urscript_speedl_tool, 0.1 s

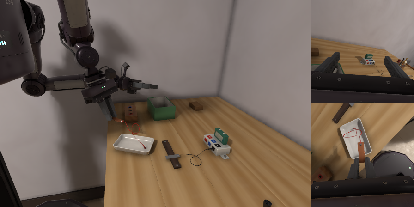R -152 271 536, 31 95 -6, -49 11 -86, 14. L -14 222 742, 95 0 -33, -31 -28 -91, 110. Camera 399, 1 38 92, 100 -2 0

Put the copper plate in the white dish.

speedl(in_tool([-0.046, 0.036, 0.141, -0.08, -0.08, -0.02]), a=5) # right
rq_move(255) # right
speedl(in_tool([0.000, 0.000, 0.000, 0.00, 0.00, 0.00]), a=5) # left
rq_move(0) # left
